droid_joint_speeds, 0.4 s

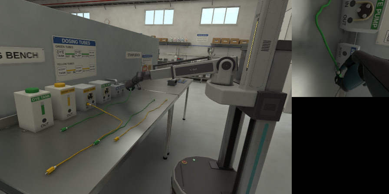R joints 13 77 150 -46 -37 -12, 745 -282 85, -4 -78 -62, 99 7 -15, 0, tips 14 38 122, 16 61 122, 7 32 70, -8 28 63, -17 31 55. Torso joints 682. Base. Camera 463 1175 443, 9 -96 -27, -99 -11 6

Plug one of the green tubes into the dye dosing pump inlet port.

[-0.03, 0.07, -0.061, 0.97, 0.22, -1.17, 1.00, 0.003, 0.017, -0.014, 0.005, -0.022, -0.015, 0.000, 0.000, 0.000, 0.000, 0.000, 0.000, 0.000, 0.000, 0.000, 0.000, 0.000, 0.000, 0.000]
